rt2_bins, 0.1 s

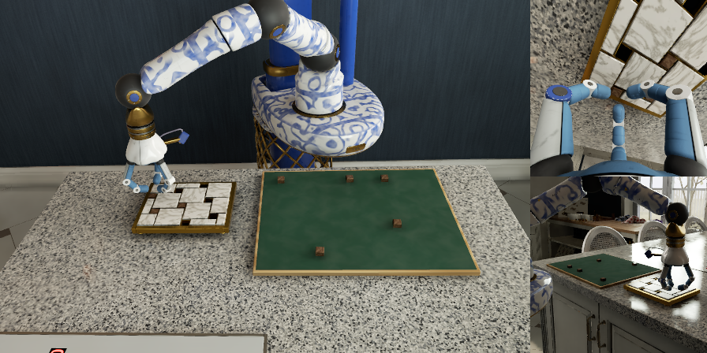R 264 -525 45, 1 -1 -100, 91 -41 1, 26, tips 0 -21 133, 18 10 133, -18 10 133. Base. Camera 1227 -547 694, -79 25 -56, 33 94 -5

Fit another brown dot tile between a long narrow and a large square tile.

0 130 142 130 129 127 128 208 128 128 128 128 128 128 128 128 128 128 128 128
